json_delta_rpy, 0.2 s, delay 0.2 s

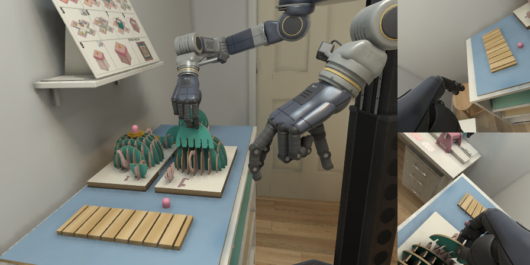R 488 -60 185, -5 -7 -100, 38 92 -8, 0, tips 15 40 125, 21 55 124, 3 52 122, -10 41 66, -22 39 60. L 434 360 223, 0 -1 -100, -99 17 0, 96, tips 15 12 123, 24 -105 125, 6 -106 126, -10 -40 66, -21 -39 60. Base. Camera 682 744 436, -23 -92 -32, -96 26 -6

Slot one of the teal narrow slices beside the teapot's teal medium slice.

{"right": {"position": {"x": -0.8, "y": 0.2, "z": -15.0}}}
